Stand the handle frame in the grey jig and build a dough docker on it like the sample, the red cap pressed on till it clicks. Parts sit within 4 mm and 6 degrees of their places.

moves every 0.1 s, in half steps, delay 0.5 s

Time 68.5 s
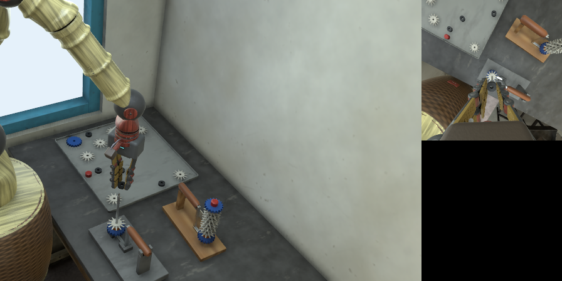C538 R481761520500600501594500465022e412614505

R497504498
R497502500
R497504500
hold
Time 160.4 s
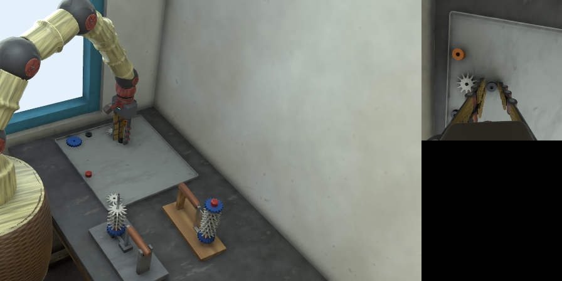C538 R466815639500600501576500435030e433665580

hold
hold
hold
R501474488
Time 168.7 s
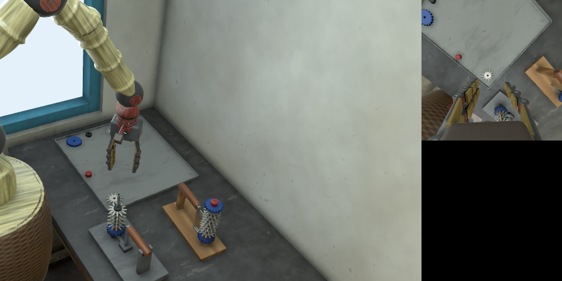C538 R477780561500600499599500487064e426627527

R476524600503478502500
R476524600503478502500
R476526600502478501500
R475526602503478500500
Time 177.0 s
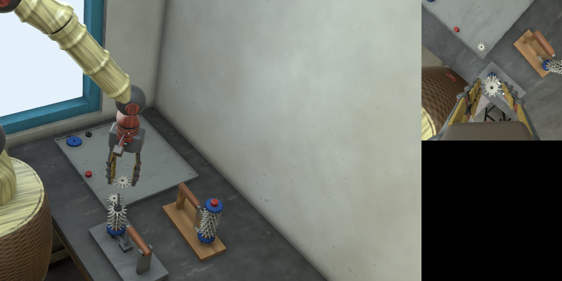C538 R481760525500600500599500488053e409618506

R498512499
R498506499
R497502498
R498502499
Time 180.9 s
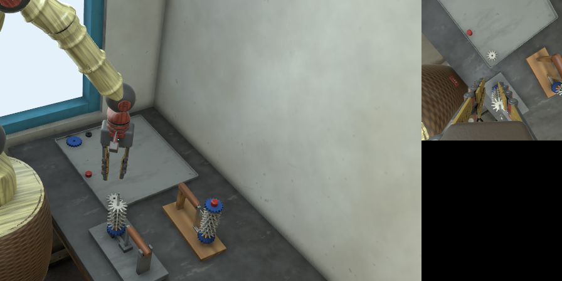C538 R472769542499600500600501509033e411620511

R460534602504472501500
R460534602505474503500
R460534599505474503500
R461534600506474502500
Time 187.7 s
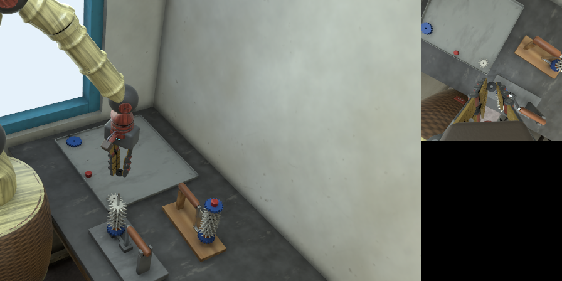C538 R477766541502600508594501465022e410620509

hold
hold
R500496497
hold
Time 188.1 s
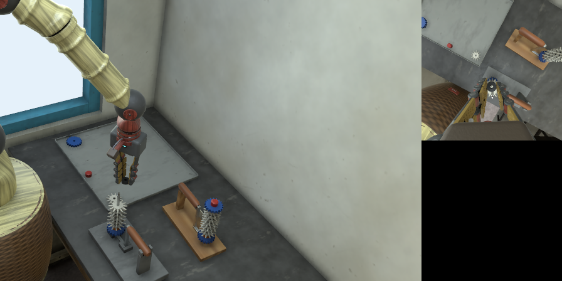C538 R483761527503600508594500465022e409618505

hold
hold
R491498479
R484498460
R481502455
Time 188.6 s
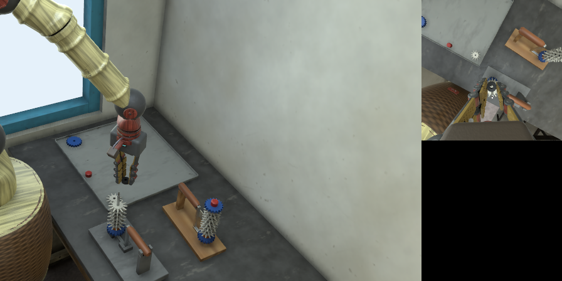C538 R484761527503600507594500465022e409618505

R486506461
R492514477
R496520492
R498520499
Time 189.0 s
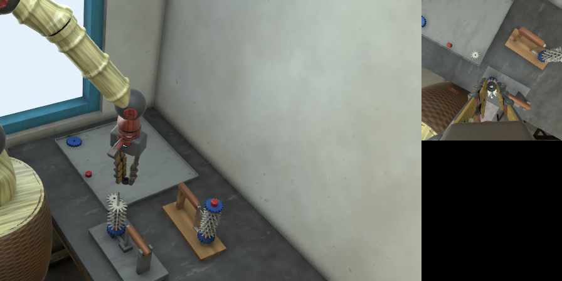C538 R483761526503600507594500465022e408618505

R498514499
R498506499
R497502498
R497502498
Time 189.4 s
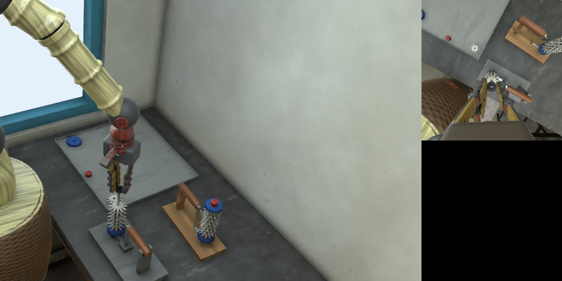C538 R480762518503600508594500465022e407618503

R498504499
hold
hold
R498498499
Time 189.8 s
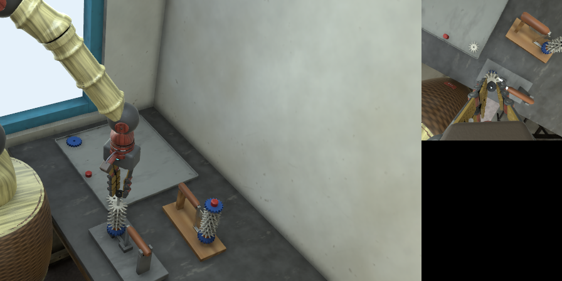C538 R481766518503600507594500465022e409619503

R497492498
hold
R497496498
Re522492503
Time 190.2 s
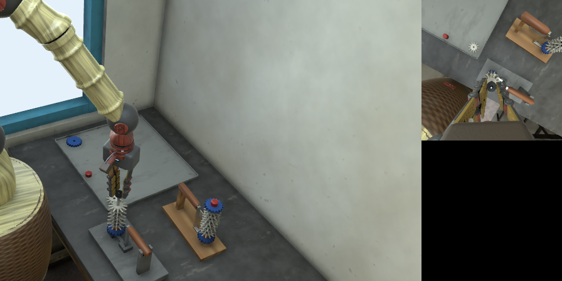C538 R480766518503600507594500465022e410619504

R498502499
R500504500
R498506499
hold
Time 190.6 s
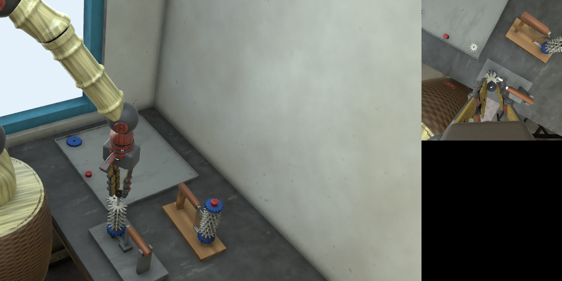C538 R480766518503600507594500465022e409619503

hold
hold
hold
R498514499e522502503
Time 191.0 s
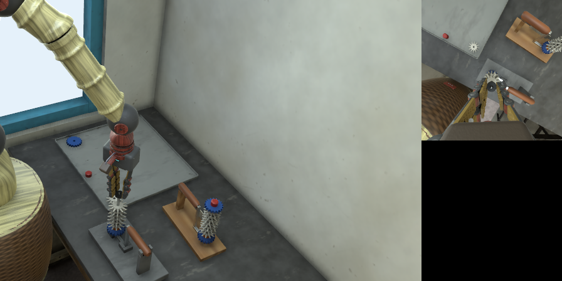C538 R480767518503600507594500465022e411619504

R498530499e535508505
R498536499e537512504
R498530499e529512504
R496520499e522510503
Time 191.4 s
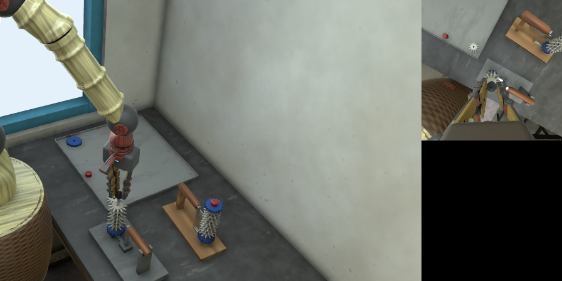C538 R480767518503600507594500465022e411619504

R494514498500502500511e518508503
R497506498e510506502
R498500499e506504502
Re504502501
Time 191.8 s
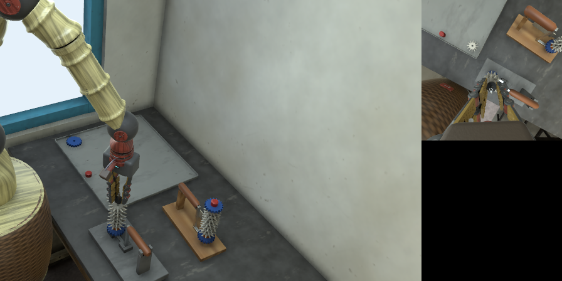C538 R481773518502600507594500465022e416620504

hold
hold
hold
hold
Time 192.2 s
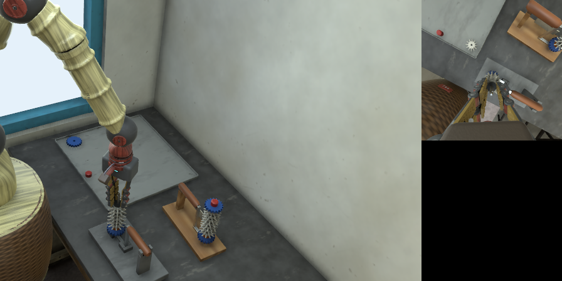C538 R480776518502600507593500464023e419621505

R498470499
R500444500500500500531
R497428505498504499500
R494436513500510500500
R495458521499520502500
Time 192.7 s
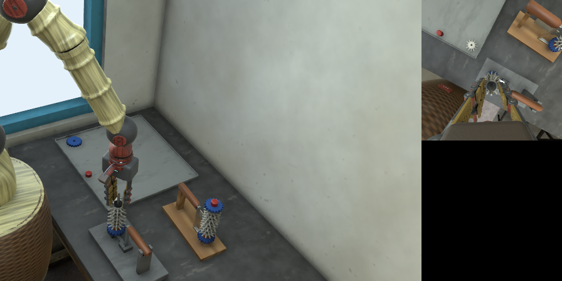C538 R480776518502600507593500464033e419621505

R497480525499530502500
R495496528499536502500
R494500530499538502500
R491502530499538502500
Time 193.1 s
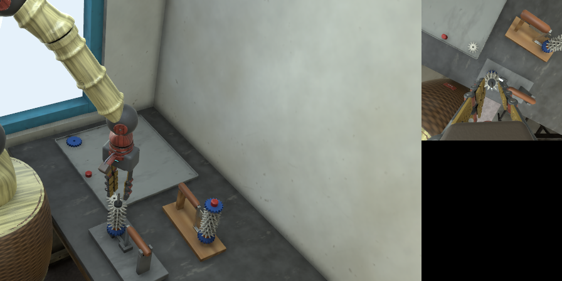C538 R480766518503600506593500462033e411618504

R493504531499538502500
R493512531499538502500
R493524531499538502500
R493534531500536500500
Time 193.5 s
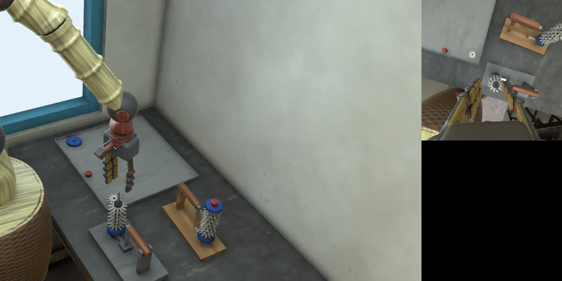C538 R479762524503600505582500443057e407617505

R493540531500536500500
R491544533500538500500
R493546534500538503500
R493544531500538503500
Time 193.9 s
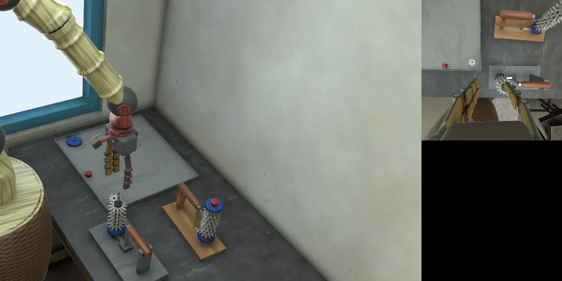C538 R478764531503600502563500423064e409617507

R494538530502536501500
R492538529500536500500
R490540527500538500500
R493542531502538501500
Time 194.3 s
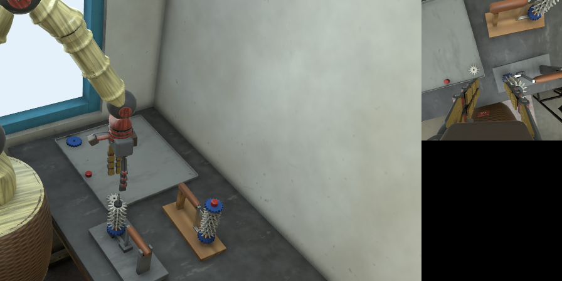C538 R477774538503600501540499408064e416620512

R493542531502536501500
R494542530502536501500
R493542531502536501500
R491546533502532501500
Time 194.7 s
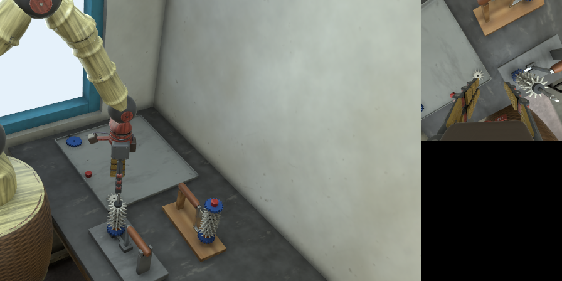C538 R475783545502600499515499401064e424625518

R493550534502524501500
R494552530
R495548521
R496528509501500498500
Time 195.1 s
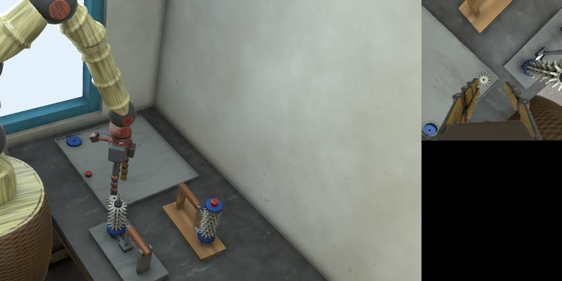C538 R474792552501600499487500401064e431630526

hold
R498496496
hold
hold
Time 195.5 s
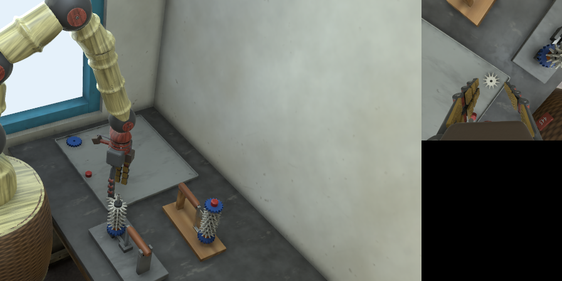C538 R473804559500600499474499404064e438638534

hold
R499514494500500500497
R499528492
R497536490
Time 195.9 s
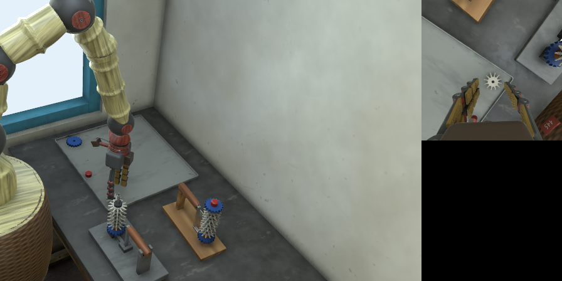C538 R473806560500600500473500404064e439640537

R501530496
R500524497
R500516497
hold
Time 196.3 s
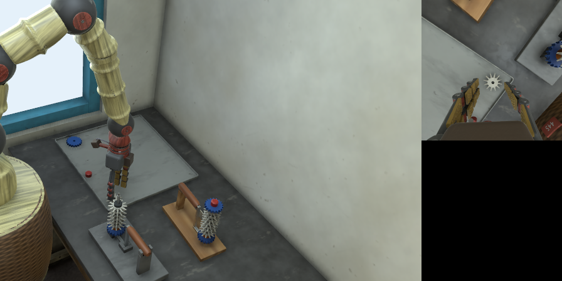C538 R473807560500600500473500404064e440641537

R500500497
hold
R500498497500500500460
R500498497500502500460
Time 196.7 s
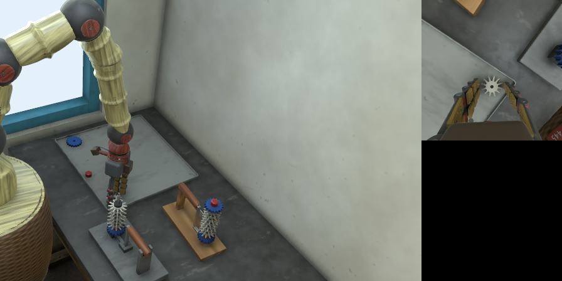C538 R473815559500600500473500404061e444646539

R500498497500502500460
hold
R500498497499500502460
R500500497499500502490
R498500496500500500490
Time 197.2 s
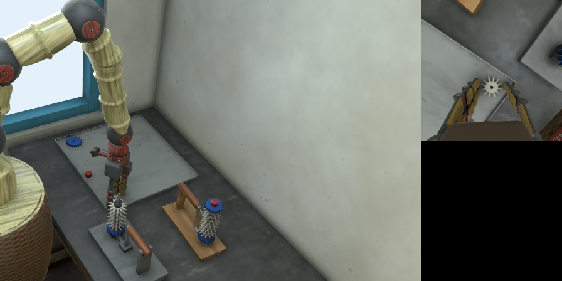C538 R473816559501600500474500404061e445647540

R498500496500500500490
hold
hold
hold
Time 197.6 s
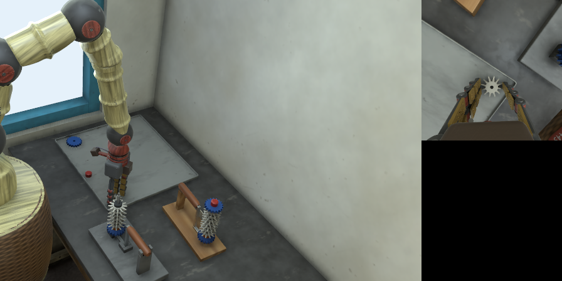C538 R473815559500600500473500404054e445647540

hold
R499470494
R501440491
R507426480500492500500
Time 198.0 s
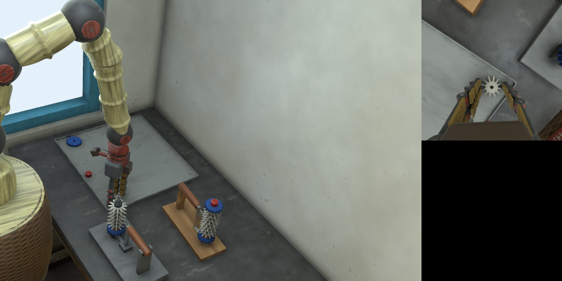C538 R473815559500600500473500404053e445647540

R506436470500484500500
R506452470500472500500
R506466477499464502500
R505472482499460502500
R506472485500460500500
